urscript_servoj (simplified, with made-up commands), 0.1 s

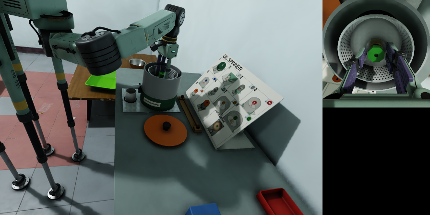R joints 45 102 -73 110 -72 101 -150, 659 89 160, 0 0 -100, -62 78 0, 43. Torso joints 581. Base. Camera 679 -647 505, 1 80 -59, 98 12 17
servoj([0.7913, 1.7860, -1.2793, 1.9155, -1.2639, 1.7613, -2.6262])
rq_move(163)
set_torso([0.581])
set_base([0.000, 0.000, 0.0000])

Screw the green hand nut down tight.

servoj([0.7911, 1.7855, -1.2795, 1.9151, -1.2641, 1.7614, -2.6276])
rq_move(203)
